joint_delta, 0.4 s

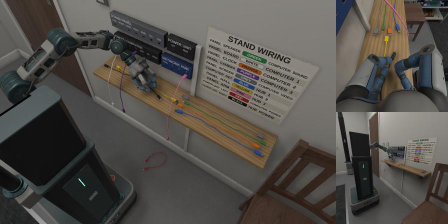R joints 35 64 59 64 56 28 173, -135 -565 825, -74 -4 -67, 44 73 -53, 21, tips 0 -13 158, 21 0 124, 0 27 158, -26 0 158. Torso joints 493. Base. Camera -701 50 1693, 36 -49 -80, -80 -60 0

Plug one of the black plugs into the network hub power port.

R512500530447519513480501t500499500i500500500m500501500r500500500 B500500500
